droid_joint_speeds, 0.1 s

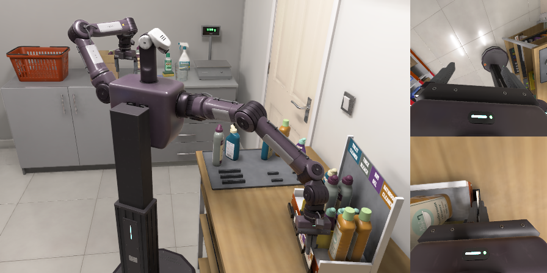R joints 60 123 -135 53 -36 35 18, -217 -776 86, -24 -9 -97, -34 94 0, 3. L joints -6 145 18 100 -84 55 115, 414 357 414, 0 0 -100, 0 -100 0, 110. Torso joints 860. Base. Camera -1162 -723 959, 83 31 -45, 37 -93 3

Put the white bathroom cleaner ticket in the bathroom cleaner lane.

[0.10, -0.03, -0.10, -0.05, 0.03, -0.01, 0.01, 1.00, 0.00, 0.00, 0.00, 0.00, 0.00, 0.00, 0.00, 0.00, 0.000, 0.000, 0.000, 0.00]
